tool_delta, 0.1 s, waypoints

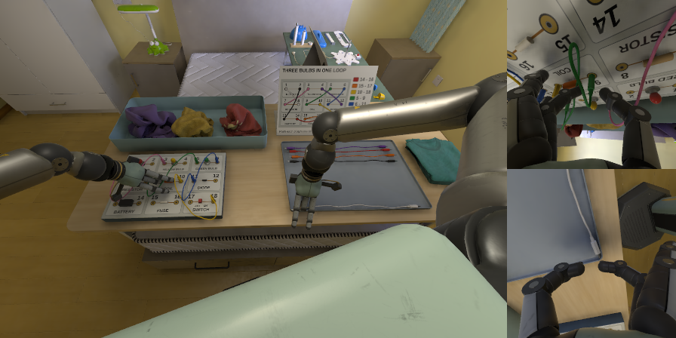R 167 626 317, -2 100 -4, -15 -4 -99, 18, tips 0 -19 129, 23 100 132, 0 17 131, -23 103 129. L -370 615 404, 26 87 42, -86 2 51, 25, tips 0 21 145, 23 -71 147, 0 -21 147, -23 -71 147. Base. Head -19 54. Camera 688, 0 81 58, 100 0 0

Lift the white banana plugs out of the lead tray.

R500500500500500500501t500499500i500503497m500500500r500500500 L486501472500500500501t500500499i500500500m500499499r500500500 B500499501 E500500
